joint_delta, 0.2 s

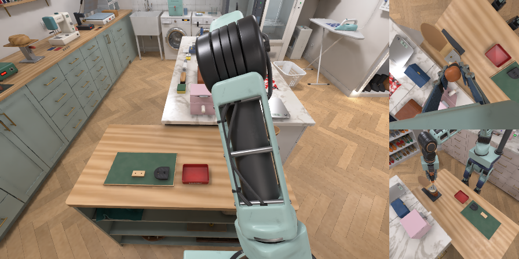R joints -25 39 -37 72 13 71 112, 624 -27 335, 7 -19 -98, -85 50 -15, 31. Torso joints 445. Base. Camera 0 136 765, 72 1 -69, 2 -100 0

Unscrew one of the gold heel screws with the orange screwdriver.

R502451551578436405253469 B500500500
